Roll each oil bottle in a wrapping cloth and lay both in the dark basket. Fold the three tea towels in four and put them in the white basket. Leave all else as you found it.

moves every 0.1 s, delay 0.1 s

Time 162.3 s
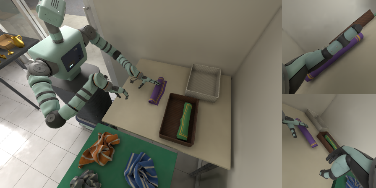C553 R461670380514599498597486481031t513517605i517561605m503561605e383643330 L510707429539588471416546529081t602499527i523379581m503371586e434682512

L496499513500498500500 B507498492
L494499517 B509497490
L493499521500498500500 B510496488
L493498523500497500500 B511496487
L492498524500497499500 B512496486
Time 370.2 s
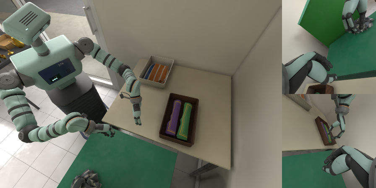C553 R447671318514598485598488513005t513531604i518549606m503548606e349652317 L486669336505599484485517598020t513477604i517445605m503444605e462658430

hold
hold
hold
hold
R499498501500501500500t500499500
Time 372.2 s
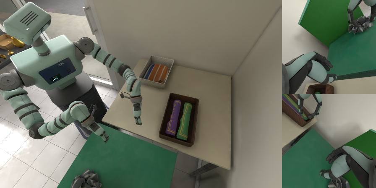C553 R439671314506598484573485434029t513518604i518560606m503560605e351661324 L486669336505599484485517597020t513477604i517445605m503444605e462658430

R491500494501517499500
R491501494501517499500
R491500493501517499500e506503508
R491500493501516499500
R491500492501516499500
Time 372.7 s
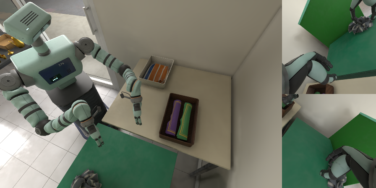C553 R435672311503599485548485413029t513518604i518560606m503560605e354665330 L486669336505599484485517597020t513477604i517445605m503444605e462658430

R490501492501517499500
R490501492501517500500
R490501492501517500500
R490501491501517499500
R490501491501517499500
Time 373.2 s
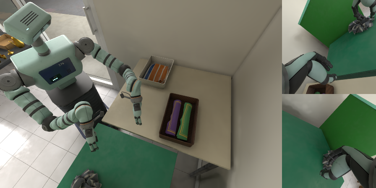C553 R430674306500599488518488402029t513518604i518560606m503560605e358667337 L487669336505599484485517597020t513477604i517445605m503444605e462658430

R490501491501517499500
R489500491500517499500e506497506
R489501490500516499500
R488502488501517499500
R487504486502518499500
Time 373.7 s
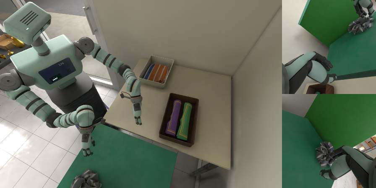C553 R424675300498599490485490402029t513518604i518560606m503560605e362667342 L486669336505599484485517597020t513477604i517445605m503444605e462658430

R486506483502517499500
R484508479501517499500
R483510478501518499500
R482512477501518499500
R483514477501517499500
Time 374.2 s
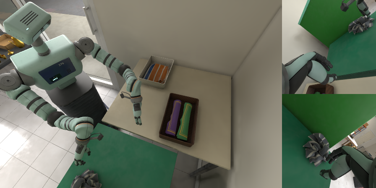C553 R416681290498600494453494412029t513518604i518560606m503560605e364665343 L486669336505599484485517597020t513477604i517445605m503444605e462658430

R484515478502517499500e499490485
R485516480502518499500
R487517483501516499500
R489520487500510499500
R491522491
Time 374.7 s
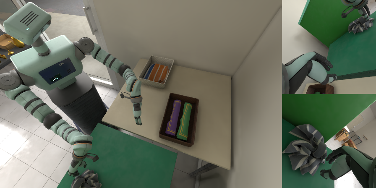C553 R409691278498600498428497431029t513518604i518560606m503560605e365661337 L487669336505599484485517597020t513477604i517445605m503444605e462658430

R494514495
hold
hold
hold
R503503505500501500500t500501500i500499500
R507507509m500499500
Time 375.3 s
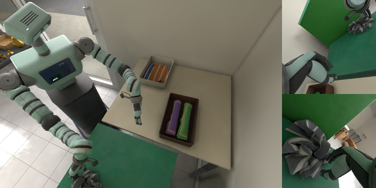C553 R407696276498600498427497432029t513518604i518560606m503560605e363661335 L486669336505599484485517597020t513477604i517445605m503444605e462658430

R506509508500502500500
R503510506
R499510502
R496509499
R494505497
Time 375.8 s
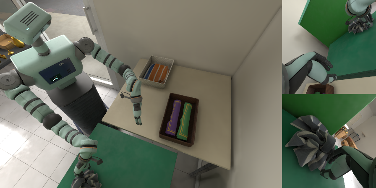C553 R410702279498600498425497434028t513519604i518559605m503559605e365660336 L487669336505599484485517597020t513477604i517445605m503444605e462658430

R494502497
R495500498
R496499499
R497500500
R498501501
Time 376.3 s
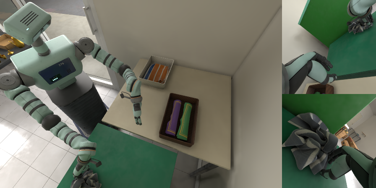C553 R408704277498600498425497434028t513519604i518559605m503559605e363660335 L486669336505599484485517597020t513477604i517445605m503444605e462658430

R498500501
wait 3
Rt500501500
hold
Rt500502500i500497500m500497500
R497500500501501500500t500505500i500494500m500495500
Rm500495500
R497500500t500505500i500494500m500495500
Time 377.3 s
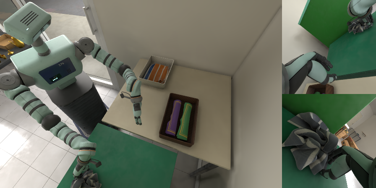C553 R408705277498600499425497434024t513520604i518557606m503557605e363660335 L486669336505599484485517597020t513477604i517445605m503444605e462658430

R497500500t500504500i500494500m500495500
R497500500t500504500i500494500m500495500
R497501500t500504500i500493499m500495500
R497501500t500505500i500493499m500495500
R497501500t500505500i500493500m500495500
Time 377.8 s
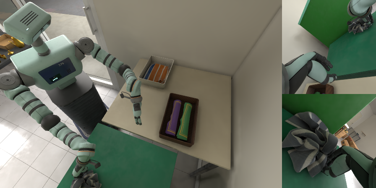C553 R407705277498600499425497434010t513526605i518549606m503549605e363660335 L486669336505599484485517597020t513477604i517445605m503444605e462658430

R497501500t500505500i500495500m500495500
R497501500t500505500i500494499m500494500
R497501500t500505500i500494498m500494500
R496501500t500507499m500494499
R496502500t500510497i499493497m500496498
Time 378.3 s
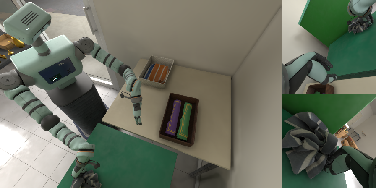C553 R407705276498600499425498434000t513530605i518542606m503542606e363661334 L486669336505599484485517597020t513477604i517445605m503444605e462658430

R496502500500501500500t502526489i497483492m501492495
Rt505538478i496475485m501488492
Rt505541475i495473483m501486491
hold
hold
R498499500
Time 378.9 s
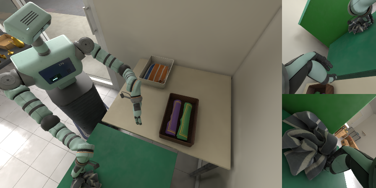C553 R406705276498600499424498435000t514531605i518540605m504540606e362661334 L487669336505599484485517597020t513477604i517445605m503444605e462658430

R498497501
R498494502
R499490502500499500500
R500488504499498501500
R501487505498496502500
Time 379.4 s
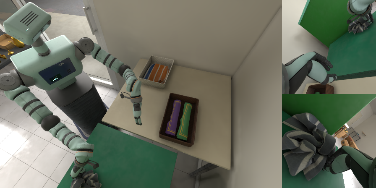C553 R406702276498600499425498434000t513531605i518540605m504541606e362661335 L486669336505599484485517597020t513477604i517445605m503444605e462658430

R502486506498495502500
R502485506498496502500
R501490504499498501500
hold
hold
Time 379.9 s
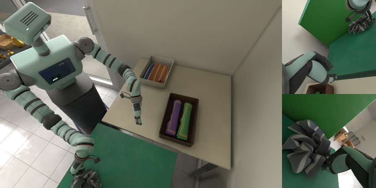C553 R408697278495600496429493430000t513531605i518540605m504541606e363663337 L486669336505599484485517597020t513477604i517445605m503444605e462658430

Ri495474483
hold
hold
hold
R498499501
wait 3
R502488504499496501500e499498497 L498493503499501505500t500504500i500496500m500497500
R505477507497492502500 L496488506498501510500
R505473508496491503500 L496487507498501512500
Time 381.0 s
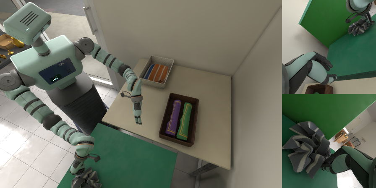C553 R408694279494600494432492427000t513531605i518540605m504541606e363663337 L486668337500599483485517597023t513478604i517443605m503443605e462658431

R505473508496491503500 L496488507498501513500
R506473508497491503500 L496488506498501513500
R506473508497490503500 L496488505498501512500
R505473508496489502500 L495489504498498511500
R504473509495489502500 L494489504498496511500
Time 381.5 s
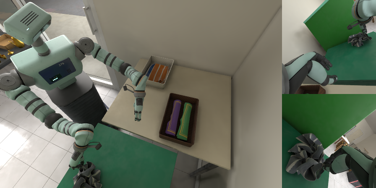C553 R412679283491599486447483417000t513531605i518540605m504541606e364664339 L484662340477595480482517597027t513480604i517441605m503441605e464655432

R504473509494488501500 L494489505498495511500
R504474509494488501500 L495489505498494511500
R504474509495488502500e496497492 L494489505498494512500
R504474508495488502500 L494490504498494512500
R504473508495488501500 L494490504498494511500
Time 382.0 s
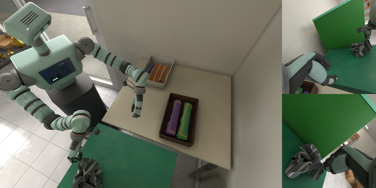C553 R415665287492596473468472409000t513531605i518540605m504541606e362665338 L481656342459587473469515594027t513480604i517441605m503441605e465656435

R504473509495488501500 L494490504498494511500
R504472509494488502500 L494490504498494511500
R503472509494488502500 L493490504498494511500
R502472509495488501500e498491488 L493490504498494511500
R502471508495488501500e497490487 L493490504497495511500
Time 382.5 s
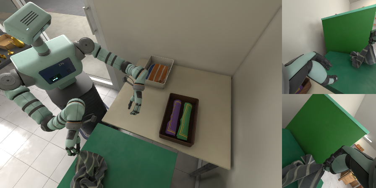C553 R418651292497592462490462408000t513531605i518539605m504541606e361663335 L477652344445576464455510589027t513480604i517441605m503441605e465657438

R501470508494488500500e496490486 L493490504497496510500
R501470509494487498500t506541475e494490485 L493490503497497509500
R500470509494486497500e493489483 L493489503496498508500
R499469508494486497500e493487483 L492489502496498508500
R499468508494486497500e493485483 L492490502496498508500
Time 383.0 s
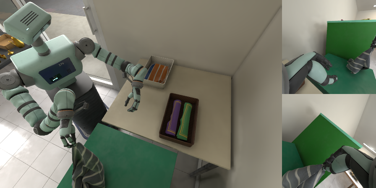C553 R420635296510587452512451414000t513531605i518539604m504541606e358658327 L474646345435562456448506585027t513480604i517441605m503441605e464660441

R499467509494486498500e493483483 L492490502496498508500
R499467509494486498500e493482483 L491490502496498508500
R498467508494487497500e492481482 L491490502496498508500
R498466508494487497500e491480482 L491490501496498507500
R497466508494486497500e490479483 L491490501496498508500
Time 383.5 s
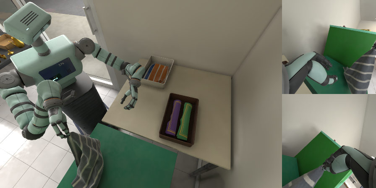C553 R421617300526580447530441426000t513531605i518539604m504542606e355649319 L470641346429548449444504582027t513480604i517441605m503441605e463663443

R497466508494486497500e489478484 L491489501496498508500
R497465508494486497500e489478485 L491490501497498508500
R496464508494486498500m501484490e489477486 L491490500497498508500
R496467508494487498500e489479488 L492490500496499507500
R497479506496492498500 L494493501497499504500
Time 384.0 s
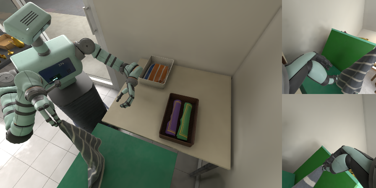C553 R420598305544573447545431443000t513531605i518538604m504542606e350637311 L465636346425534444440500580027t513480604i517441605m503441605e461666444

R498492502
hold
hold
hold
hold
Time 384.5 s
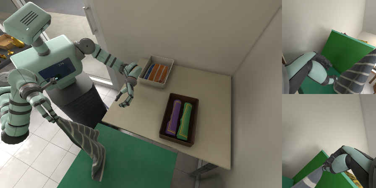C553 R420595305547571447547429447000t513531605i518538604m503542606e348634309 L465635346424531442439500580027t513480604i517441605m503441605e460667444

R498498501 L498499499
L498500499
hold
hold
hold
